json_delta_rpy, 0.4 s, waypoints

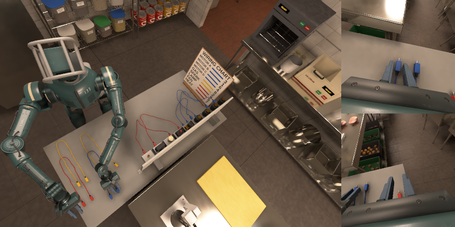R 757 -189 119, 71 17 -68, 23 -97 0, 24. L 729 28 16, 72 17 -68, 22 -97 -1, 24. Base. Camera 755 149 1267, -30 32 -90, 40 90 19

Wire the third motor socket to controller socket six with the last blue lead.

{"left": {"position": {"x": -0.8, "y": 0.3, "z": -0.7}, "grip": 0.00}, "base": {"forward": 0.0, "left": 0.2, "turn_left": 0.0}}
